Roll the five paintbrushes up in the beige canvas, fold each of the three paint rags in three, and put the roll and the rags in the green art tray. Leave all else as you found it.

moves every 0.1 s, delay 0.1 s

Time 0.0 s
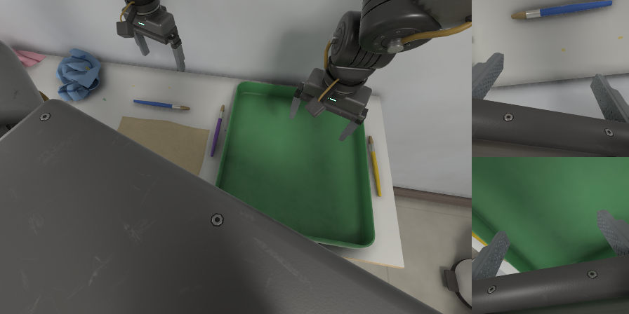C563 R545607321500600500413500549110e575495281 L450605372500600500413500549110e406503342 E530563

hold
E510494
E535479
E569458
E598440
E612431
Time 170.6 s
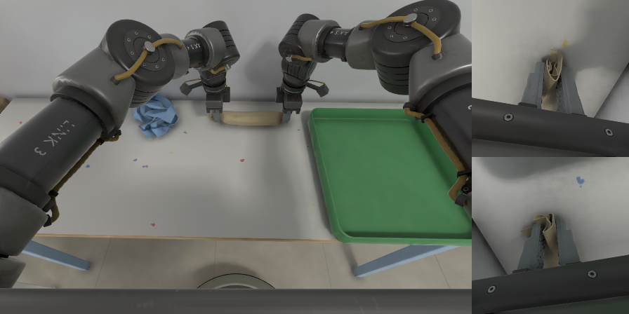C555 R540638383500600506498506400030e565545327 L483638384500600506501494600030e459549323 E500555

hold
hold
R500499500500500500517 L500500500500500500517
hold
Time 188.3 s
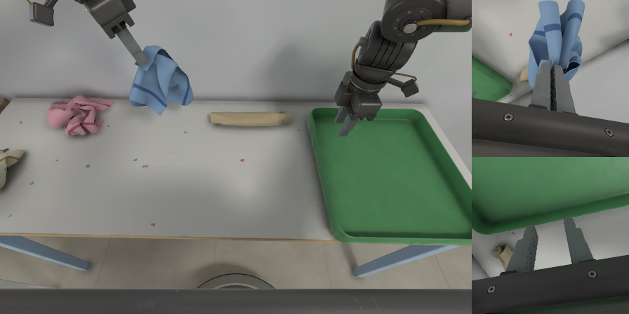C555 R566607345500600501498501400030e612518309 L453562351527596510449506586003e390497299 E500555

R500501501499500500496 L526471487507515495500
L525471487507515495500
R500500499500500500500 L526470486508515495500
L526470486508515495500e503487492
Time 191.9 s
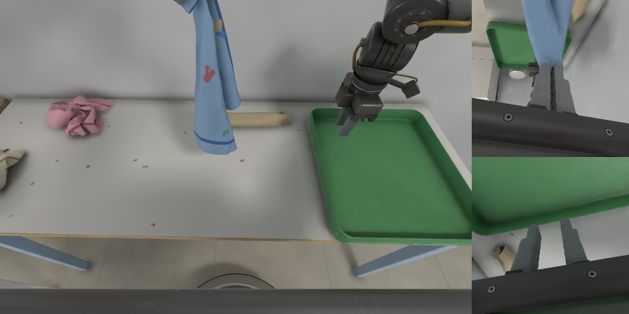C555 R566608344500600500498500400026e612518309 L481530336550586514501483598003e394487292 E500555

hold
hold
hold
hold
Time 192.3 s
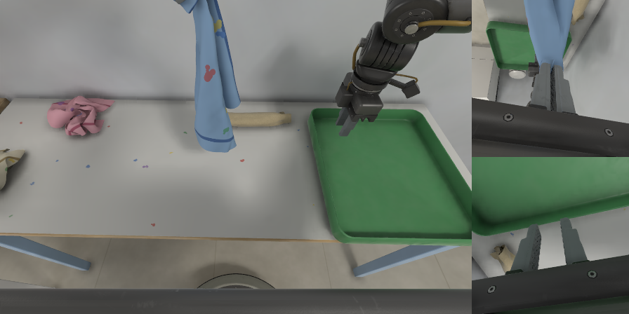C555 R566608344500600500498500400026e612518309 L481530336550586514501483598003e394487292 E500555

hold
hold
hold
hold
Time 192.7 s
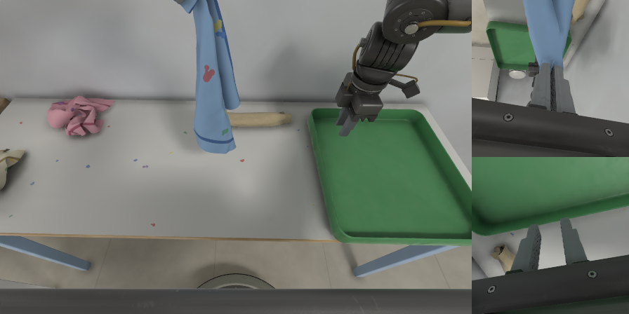C555 R566608344500600500498500400026e612518309 L481530336550586514501483598003e394487292 E500555

hold
hold
hold
L513504497499500500500
L525509495498500500500
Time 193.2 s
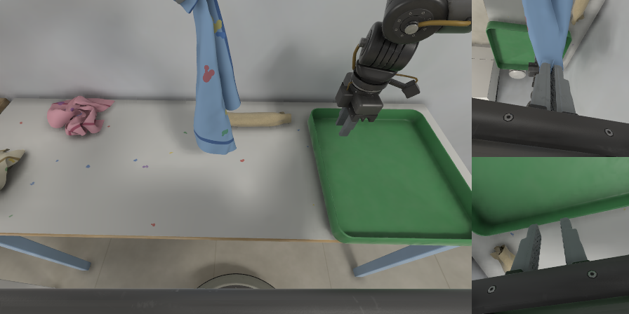C555 R566608344500600500498500400026e612518309 L481530336550585514501483599003e394487293 E500555

L534513494498500500500e522500513
L535513494498500500500e522500512
L534513494498500500500e524501512
L533513493497500499500e525503513
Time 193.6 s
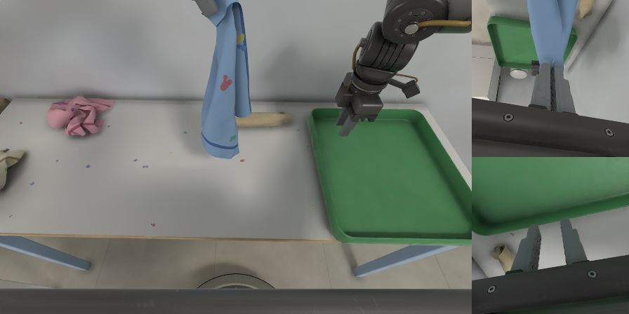C555 R566608344500600500498500400026e612518309 L494535334549586512501486599003e404487298 E500555

L532512494497500499500
L533512494
L533512494498500500500
L531513494498500500500
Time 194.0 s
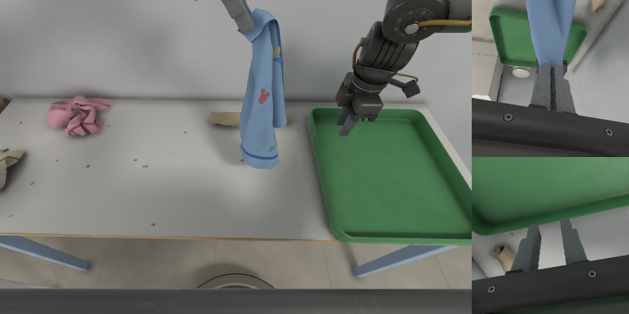C555 R566608344500600500498500400026e612518309 L507540332550586509501489599003e414488303 E500555

L516517496
L499522498
L487525500
L483526500
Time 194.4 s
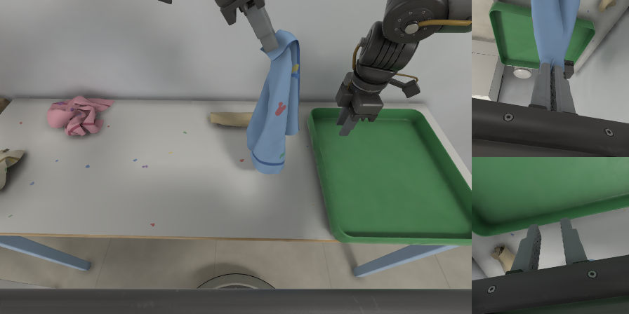C555 R566608345500600500498500400026e611518309 L511547330550586508501491600003e415492306 E500555

L481525501499501500500
L477525500498501501500
L474525500498500502500e478512501
L472526500e478512500
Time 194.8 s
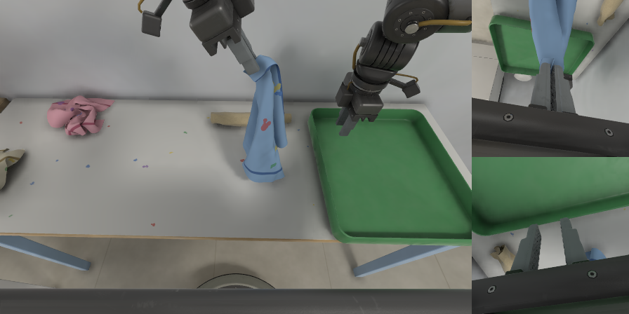C555 R566608344500600500498500400026e612518309 L504557331550587506501492600003e407498308 E500555

L472526500499500502500e479512500
L473525501498500502500e479514500
L473525501498500502500
L473525501498500502500
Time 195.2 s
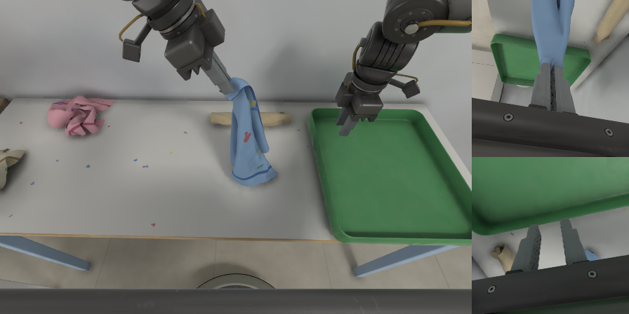C555 R566608345500600500498500400026e612518309 L494566331548588505501494600003e401502308 E500555

L473526500
L473525500499500502500
L472526500499500502500
L473525500498500502500
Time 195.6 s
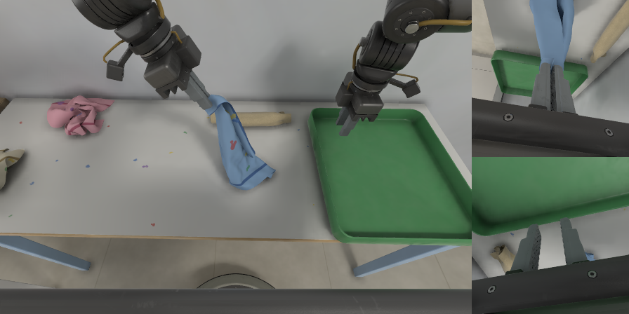C555 R566607344500600500498500400026e612518309 L483577331546589503501496600003e391510307 E500555

L473525500
L473525501498500501500e482514495
L473525501499500502500e481512494
L473525500499500502500e483513494
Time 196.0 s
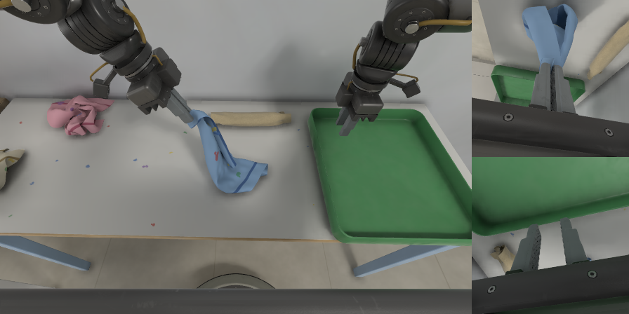C555 R566608344500600500498500400026e612518309 L473586331544590501501498600003e385515306 E500555

L473525500499500502500e483515494
L473525500e483516493
L471525501499500502500e483516493
L471523501e483514491
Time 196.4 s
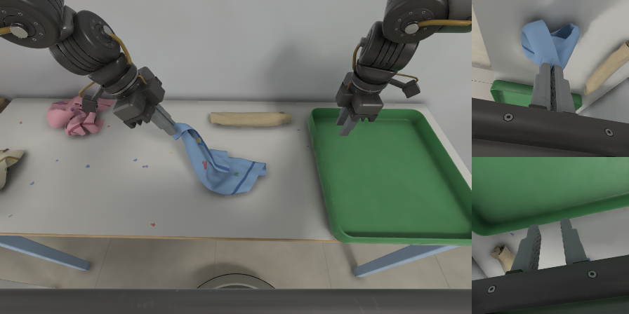C555 R566608344500600500498500400026e612518309 L461597331542591500501500600003e377522303 E500555

L470523501500500502500e482513490
L470523500500500502500e482513489
L469523500e484513489
L469523500500500502500
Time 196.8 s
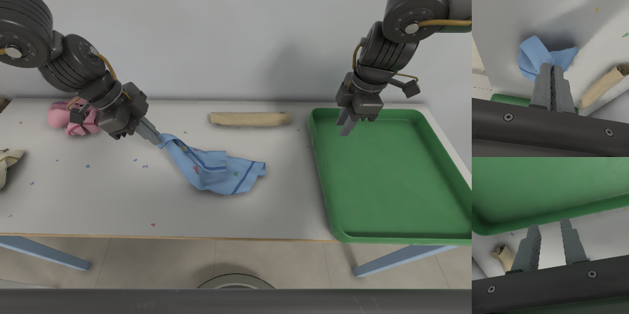C555 R566608345500600500498500400026e612518309 L450606331540592500501500600003e370527299 E500555

L469523501
L470523501500500502500
L470523500500500502500
L470522500500500502500
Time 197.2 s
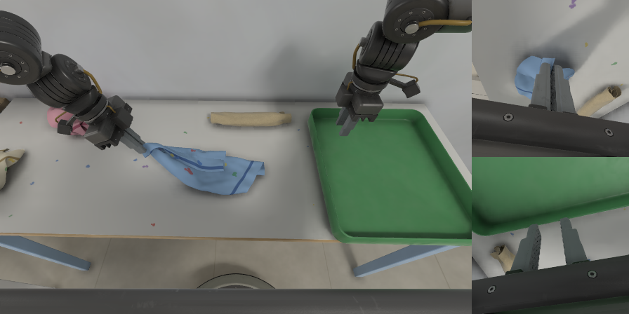C555 R566608345500600500498500400026e612518309 L438615332538592499501500600003e364533294 E500555

L469523500500500502500
L469523501500500502500
L470523501e492509491
L470523501500500502500
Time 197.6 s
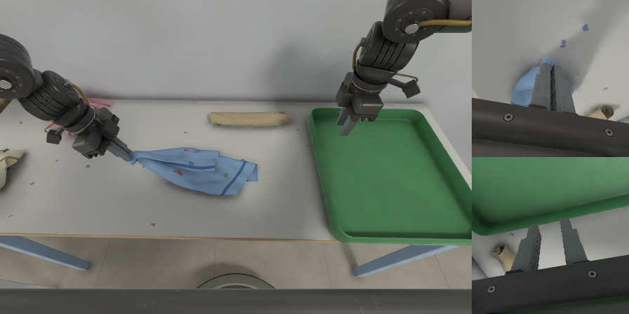C555 R566608345500600500498500400026e612518309 L426624332536593499502500600003e360537290 E500555

L470523500
L472522500500500502500
L481515500
hold
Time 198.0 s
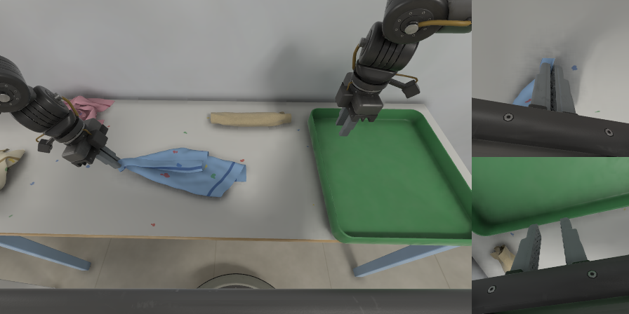C555 R566608345500600500498500400026e612518309 L415633332534594499502500600003e357541287 E500555

L499500500
hold
hold
hold
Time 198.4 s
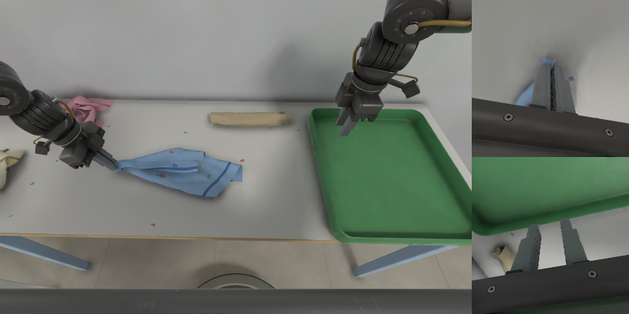C555 R566608345500600500498500400026e612518309 L413634332534594499501500600003e357541287 E500555

R489502497500492500500
R479505494500485500500
R471507492500480500500
R471507492500480500500e480498510
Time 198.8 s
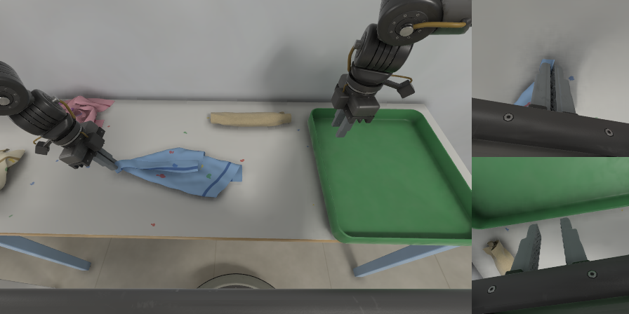C555 R561609343500600500511500401026e608519312 L413634332534594499501500600003e357541287 E500555

R470507492500480500500
R472507492500480500497
R472507492500480500497
R471507492500480500500
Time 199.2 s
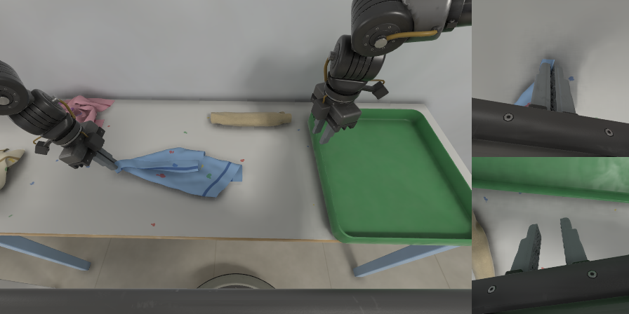C555 R550612340501600500537500407025e599518316 L414634332534594499501500600003e357541287 E500555

R471507492500480501500
R471507492500480501500
R472507492500480500500
R472507492500480500500
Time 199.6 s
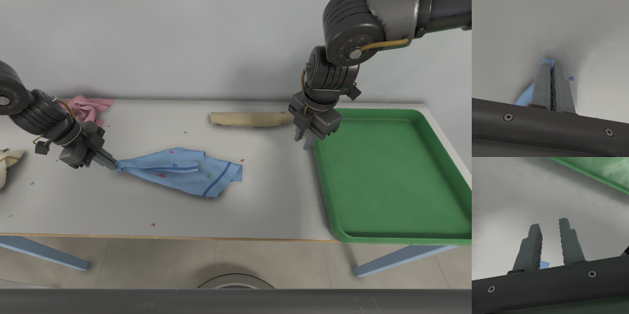C555 R539614337500600500561500421023e590520319 L414634332534594499501500600003e357541287 E500555

R471507492500480500500e473499507
R471507492500480500500
R472506492500481500500
R472506492500481500500
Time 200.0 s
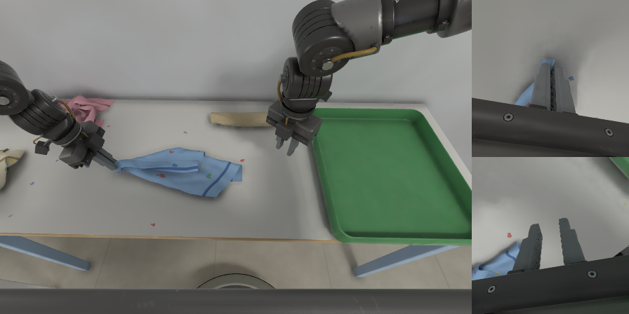C555 R528617334501600500580500440023e579520322 L414634332534594499501500600003e357541287 E500555

R471507492500480501500
R471508492500480500500
R472512492500481500500
R471517492500482500500
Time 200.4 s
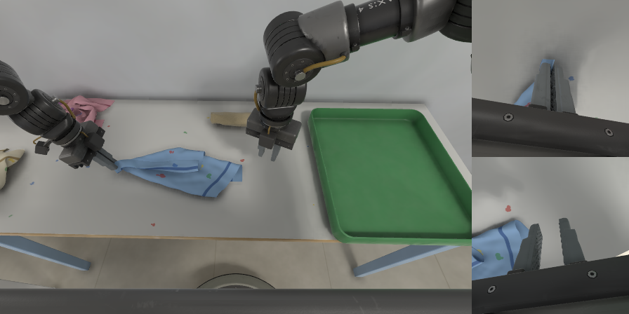C555 R516620331500600500593500463023e568522324 L414634332534594499501500600003e357541287 E500555

R471521492500483501500
R471521493500484501500
R472521492500483500500e468513501
R473520493501484500500e469512500
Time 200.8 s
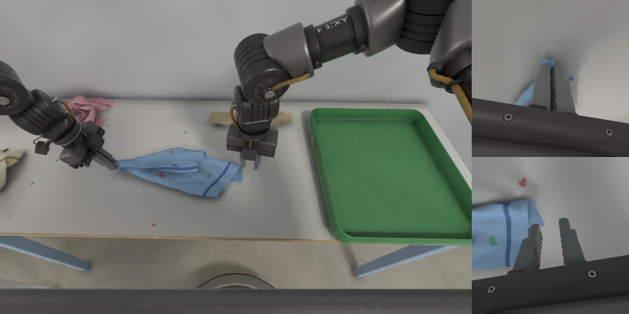C555 R505628328500600500599500486023e556528325 L414634332534594499501500600003e357541287 E500555

R482513495501489500500e478507499
R493505498
hold
hold
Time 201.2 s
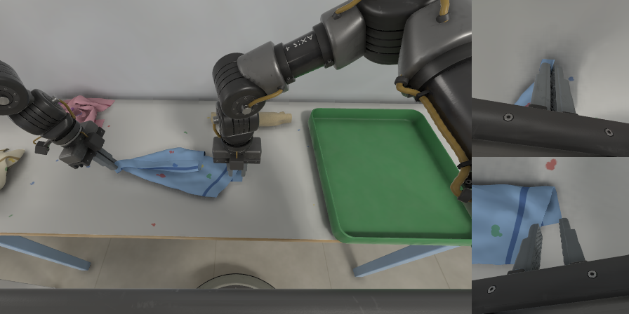C555 R499633326500600500600500499023e551530325 L414634332534594499501500600003e357541287 E500555

hold
hold
R499504500
R500508500
